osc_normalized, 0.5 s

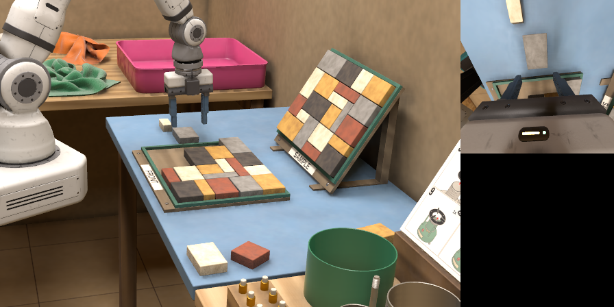R 484 -51 67, 4 -3 -100, 91 -42 4, 65. Camera -619 -1353 661, 64 67 -37, 73 -68 5

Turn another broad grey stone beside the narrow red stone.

[0.111, 0.195, -0.078, 0.020, 0.048, -0.003, -0.19]
